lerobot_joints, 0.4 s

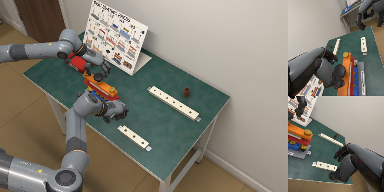R joints 49 79 -70 122 35 -63 87, 571 -258 204, 1 0 -100, 97 -26 0, 47, tips 16 15 124, 26 78 125, 6 78 125, -13 40 66. L joints 58 25 -48 78 58 -63 4, 676 -29 229, -1 -1 -100, -67 75 0, 62, tips 16 -7 124, 27 -86 125, 6 -86 125, -13 -40 67. Torso joints 729. Base. Camera 169 -817 1222, 45 42 -79, 69 -72 0
{"right_j1.pos": 49.1, "right_j2.pos": 78.9, "right_j3.pos": -69.8, "right_j4.pos": 122.0, "right_j5.pos": 35.5, "right_j6.pos": -63.4, "right_j7.pos": 86.8, "right_grip.pos": 49, "right_thumb_x.pos": 16.5, "right_thumb_y.pos": 14.9, "right_thumb_z.pos": 123.9, "right_index_x.pos": 26.4, "right_index_y.pos": 78.0, "right_index_z.pos": 124.5, "right_middle_x.pos": 5.6, "right_middle_y.pos": 78.3, "right_middle_z.pos": 124.5, "right_ring_x.pos": -13.1, "right_ring_y.pos": 40.2, "right_ring_z.pos": 66.3, "left_j1.pos": 58.4, "left_j2.pos": 25.0, "left_j3.pos": -48.2, "left_j4.pos": 77.7, "left_j5.pos": 57.5, "left_j6.pos": -62.6, "left_j7.pos": 4.4, "left_grip.pos": 65, "left_thumb_x.pos": 16.2, "left_thumb_y.pos": -6.9, "left_thumb_z.pos": 123.5, "left_index_x.pos": 27.1, "left_index_y.pos": -86.0, "left_index_z.pos": 124.9, "left_middle_x.pos": 5.6, "left_middle_y.pos": -85.7, "left_middle_z.pos": 124.8, "left_ring_x.pos": -13.1, "left_ring_y.pos": -39.9, "left_ring_z.pos": 66.5, "t1.pos": 728.9, "forward.pos": 0.0, "left.pos": 0.0, "turn_left.pos": 0.0}

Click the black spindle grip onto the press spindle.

{"right_j1.pos": 49.0, "right_j2.pos": 78.8, "right_j3.pos": -69.9, "right_j4.pos": 122.0, "right_j5.pos": 35.4, "right_j6.pos": -63.5, "right_j7.pos": 86.9, "right_grip.pos": 49, "right_thumb_x.pos": 16.6, "right_thumb_y.pos": 15.0, "right_thumb_z.pos": 123.9, "right_index_x.pos": 26.4, "right_index_y.pos": 78.5, "right_index_z.pos": 124.2, "right_middle_x.pos": 5.6, "right_middle_y.pos": 78.8, "right_middle_z.pos": 124.1, "right_ring_x.pos": -13.3, "right_ring_y.pos": 40.2, "right_ring_z.pos": 66.4, "left_j1.pos": 55.4, "left_j2.pos": 34.2, "left_j3.pos": -44.6, "left_j4.pos": 89.1, "left_j5.pos": 60.8, "left_j6.pos": -66.9, "left_j7.pos": 5.6, "left_grip.pos": 65, "left_thumb_x.pos": 16.3, "left_thumb_y.pos": -7.0, "left_thumb_z.pos": 123.5, "left_index_x.pos": 27.3, "left_index_y.pos": -86.2, "left_index_z.pos": 124.9, "left_middle_x.pos": 5.6, "left_middle_y.pos": -86.6, "left_middle_z.pos": 124.6, "left_ring_x.pos": -13.2, "left_ring_y.pos": -40.1, "left_ring_z.pos": 66.4, "t1.pos": 729.6, "forward.pos": 0.0, "left.pos": 0.0, "turn_left.pos": 0.0}
